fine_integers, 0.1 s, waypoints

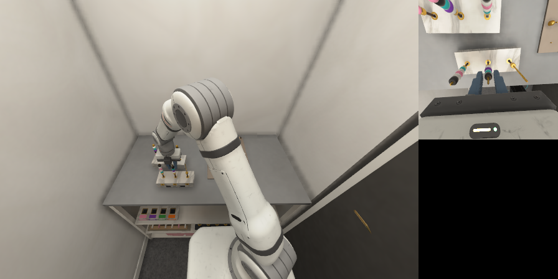R 453 331 998, 1 0 -100, 0 -100 0, 23. Base. Camera 6 148 1617, 72 -2 -69, -3 -100 0
45270,33105,99798,31413,58,128,2330,0,0,0

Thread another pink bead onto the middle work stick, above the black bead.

45335,33060,101884,31412,58,126,2426,-14,0,1
